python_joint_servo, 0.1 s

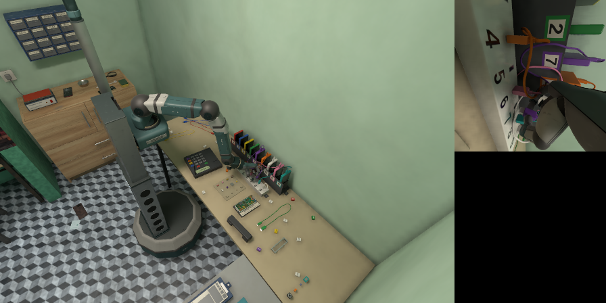R joints 42 83 88 -54 -60, 511 -441 58, 7 -77 -63, 100 3 8, 3, tips 18 34 106, 22 60 109, 6 45 62. Torso joints 806. Base. Camera -174 -1052 1249, 41 55 -73, 82 -58 1
arm.servo_j([0.740, 1.440, 1.538, -0.934, -1.047])
arm.gripper.move(0.003)
arm.move_thumb(0.018, 0.034, 0.106)
arm.move_index(0.022, 0.060, 0.109)
arm.move_middle(0.006, 0.045, 0.062)
torso.move(0.806)
base.move(0.000, 0.000, 0.000)

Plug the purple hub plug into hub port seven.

arm.servo_j([0.732, 1.456, 1.539, -0.966, -1.053])
arm.gripper.move(0.000)
arm.move_thumb(0.021, 0.055, 0.093)
arm.move_index(0.023, 0.039, 0.095)
